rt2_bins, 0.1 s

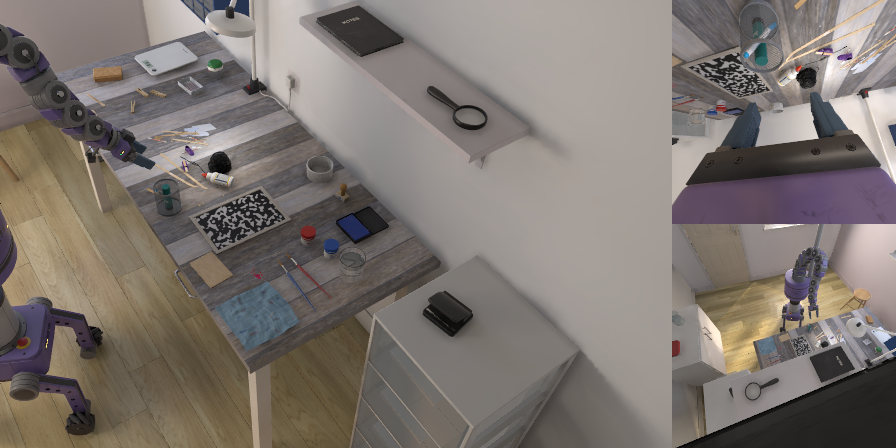R 570 198 215, 62 23 -75, -35 94 0, 70. Base. Camera 812 -1353 1538, 16 66 -73, 98 -17 6

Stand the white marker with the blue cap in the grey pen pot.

1 128 128 128 128 128 128 64 128 128 128
